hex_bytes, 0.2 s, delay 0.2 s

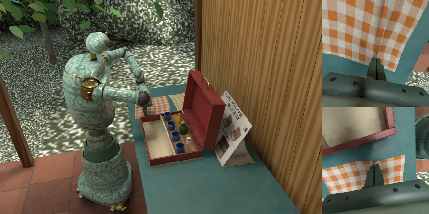R -182 1128 1779, 1 100 0, -99 1 -15, 2. L -221 1130 2030, 1 100 0, -99 1 -15, 2. Base. Camera 1155, -3 52 86, 100 6 0

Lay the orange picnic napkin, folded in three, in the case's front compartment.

800800800800800800FE6800800800800800800FCA800800800
